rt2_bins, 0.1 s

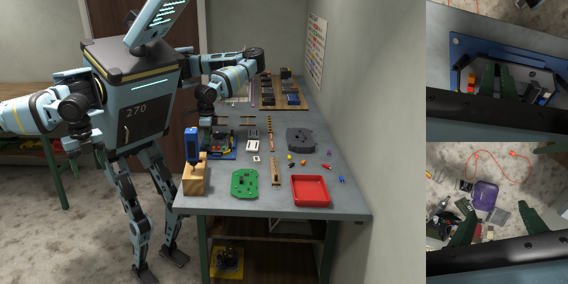R 352 -376 144, 1 0 -100, 17 99 0, 70. L 329 141 44, 0 -1 -100, -64 77 -1, 10. Base. Camera 1247 -680 650, -66 61 -44, 70 72 -4

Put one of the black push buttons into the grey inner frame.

0 128 128 128 128 128 128 93 128 128 126 128 128 128 255 128 128 128
